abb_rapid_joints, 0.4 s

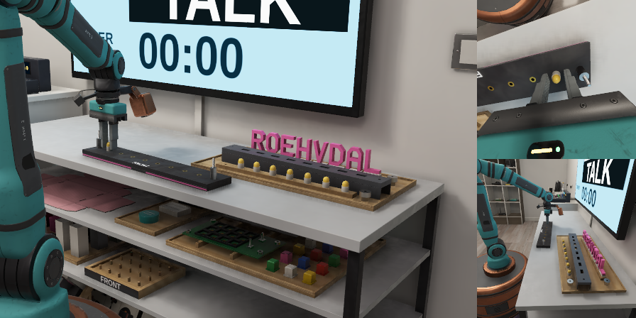R joints -55 -9 126 0 63 29, 326 380 39, 0 0 -100, -44 90 0, 29. Base. Camera 14 -1197 416, 40 88 -25, 91 -41 3
MoveAbsJ [-55.0,-8.8,126.1,-0.1,62.8,28.9], vmax, fine, tool0;
g_MoveTo 29.5;
Set_base [0.0,0.0,0.0];

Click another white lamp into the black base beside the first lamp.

MoveAbsJ [-53.3,-10.0,124.3,0.0,65.8,27.2], vmax, fine, tool0;
Set_base [-0.1,0.0,0.0];
